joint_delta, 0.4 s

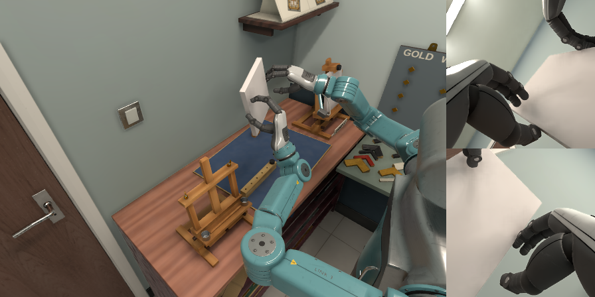R joints 60 57 -17 132 27 -64 29, 548 -289 1295, 88 -9 -47, 48 28 83, 40, tips 15 19 125, 24 74 125, 7 74 126. L joints 90 0 -90 92 -58 -80 83, 545 -126 1291, 97 -11 23, 25 19 -95, 40, tips 15 -19 124, 24 -74 125, 6 -75 125. Torso joints 297. Base. Camera 276 486 1696, 41 -65 -64, -87 -49 -6

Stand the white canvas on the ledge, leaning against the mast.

R601301315527227286512501t500500500i501501501m500500500 L507661467553416555701496t503496500m500501499 T499 B500500500
